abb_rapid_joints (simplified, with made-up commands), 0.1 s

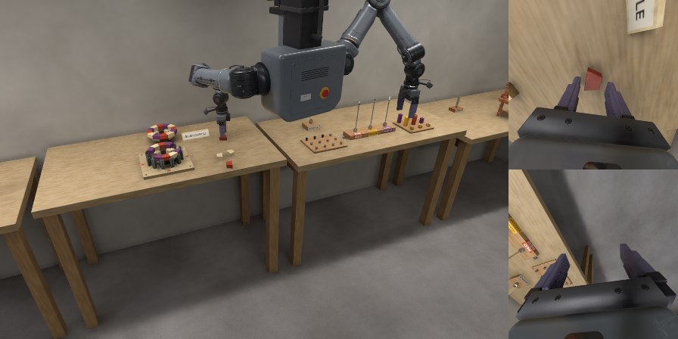R joints -17 138 -122 127 39 20 5, -111 -577 1108, 0 0 -100, -94 34 0, 94. L joints 84 11 -114 64 -65 5 20, 560 101 905, 0 0 -100, 81 -58 0, 46. Torso joints 515. Base. Camera -1149 907 1782, 74 -44 -51, -52 -86 -2
T_ROB_R: MoveAbsJ [-16.9,138.1,-122.4,126.8,38.9,19.8,5.4], v10, fine, tool0;
T_ROB_R: g_MoveTo 93.9;
T_ROB_L: MoveAbsJ [83.9,11.1,-114.1,64.2,-64.5,5.4,20.0], v10, fine, tool0;
T_ROB_L: g_MoveTo 45.9;
Set_torso [514.9];
Set_base [0.0,0.0,0.0];

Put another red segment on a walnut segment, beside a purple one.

T_ROB_R: MoveAbsJ [-17.0,138.3,-122.5,126.8,39.0,20.0,5.4], v10, fine, tool0;
T_ROB_L: MoveAbsJ [84.5,11.1,-114.9,64.5,-64.0,6.0,20.5], v40, fine, tool0;
Set_torso [513.4];
